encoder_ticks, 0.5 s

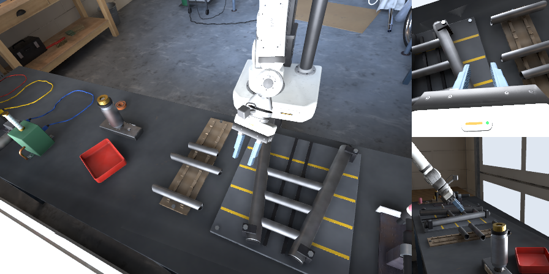R joints -11 7 136 -84 16 -74, 527 30 104, 60 -16 -79, -28 -96 -2, 41. Torso joints 430. Camera 914 143 696, -56 -32 -76, -35 93 -13
1921,2129,3594,1094,2230,1210,41,430

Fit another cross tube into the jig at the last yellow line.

1863,2219,3512,1220,2538,1551,41,430
